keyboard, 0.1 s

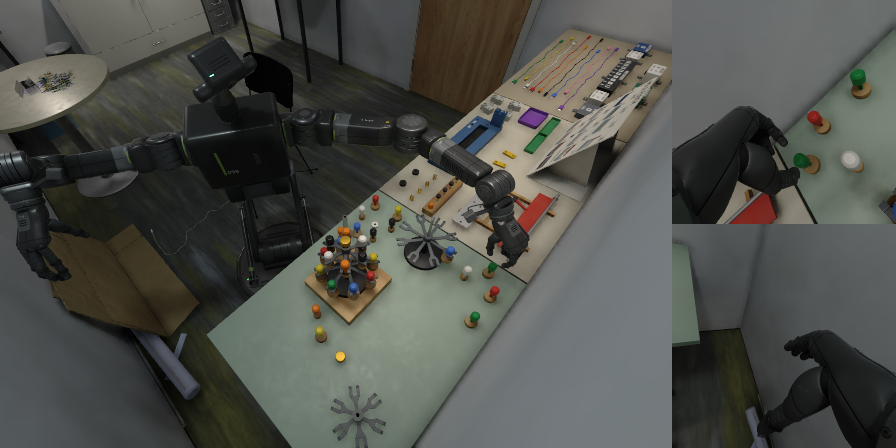R -674 633 415, 20 98 1, 5 0 -100, 96, tips 15 -12 123, 21 106 124, 4 106 125, -13 107 122, -28 104 102. L 411 816 475, -1 100 0, -56 0 83, 19, tips 15 -23 125, 15 -71 125, 6 -43 74, -10 -40 66, -22 -39 60. Base. Camera 913, -5 80 60, 100 6 0

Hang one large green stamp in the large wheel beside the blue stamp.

L> x1
